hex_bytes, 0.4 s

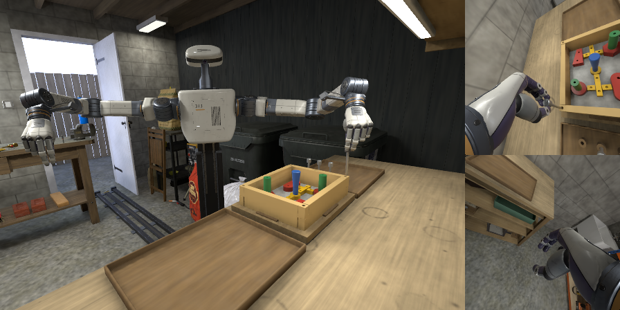R -618 181 744, 0 100 1, 50 1 -87, 38, tips 15 20 125, 24 73 125, 7 73 125, -10 40 66, -22 39 60. L 396 181 769, 0 100 4, 26 -4 97, 8, tips 15 -28 124, 25 -54 126, 6 -48 125, -10 -42 56, -22 -42 51. Base. Camera 384, -1 24 97, 100 4 0

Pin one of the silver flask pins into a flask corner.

8008008008008008009968008008008008008008008008008008008008008008007FD7FD849800800800FFF800800800800800800800800800800800800800800800800800800
